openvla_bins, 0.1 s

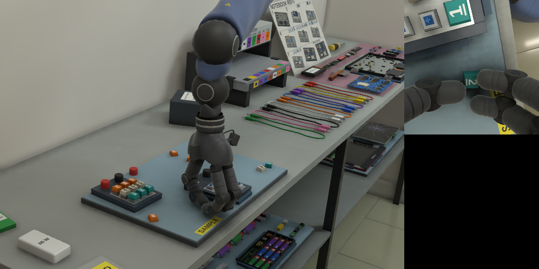R 14 159 1312, -1 96 29, 65 23 -72, 6, tips 0 -17 159, 15 15 161, -15 9 159. Base. Camera 654, 7 -93 -37

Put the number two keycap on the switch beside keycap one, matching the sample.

129 121 125 128 126 127 0 128 128 128 128 128 128 128 128 128 128 128 128
